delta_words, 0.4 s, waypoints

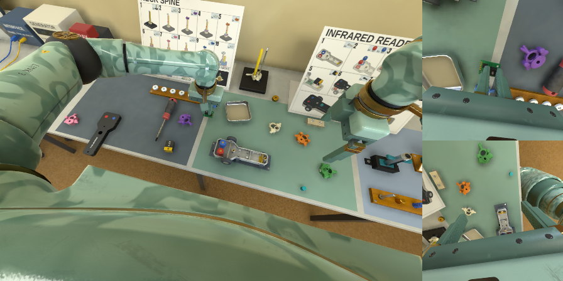R 293 357 189, -1 100 0, -26 -1 -96, 110. L -17 519 390, 0 100 1, -97 0 26, 13. Base. Camera 1362, 0 89 45, 100 0 0

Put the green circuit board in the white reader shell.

R right 28 near 7 tipaway 0 L right 33 up 63 near 45 tipaway 0 close 13 B500500500
